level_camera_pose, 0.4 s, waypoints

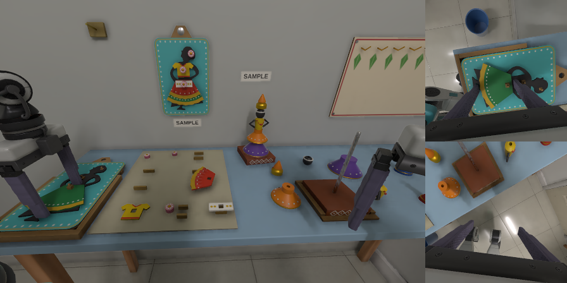R 294 240 152, 0 100 0, 81 0 -59, 128. L -383 304 319, 1 100 0, -3 0 100, 99. Base. Head 36 26. Camera 334, 0 44 90, 100 0 0
R573560288500600500581500441128 L404576330501600500497500600099 B500500500 E500500

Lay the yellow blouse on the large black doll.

L406565330501600500503500600088
